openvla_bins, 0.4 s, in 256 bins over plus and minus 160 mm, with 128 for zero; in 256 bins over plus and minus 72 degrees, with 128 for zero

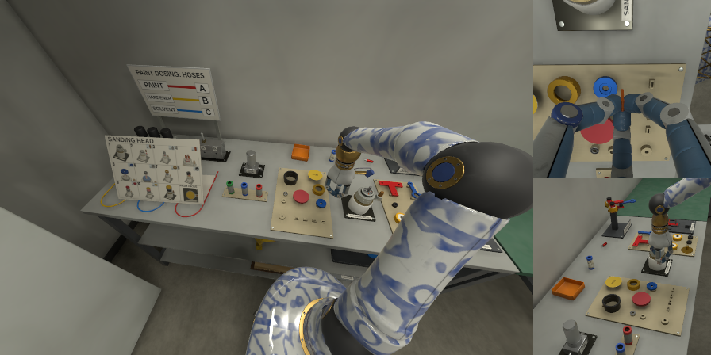R 274 60 704, 9 69 72, -62 60 -50, 0, tips 0 -8 146, 7 4 146, -6 3 146. Base. Head 9 47. Camera 1563, 0 -68 -73

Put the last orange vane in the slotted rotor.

191 97 119 127 131 124 0 128 128 128 128 128 128 128 128 128 128 128 128 128 128
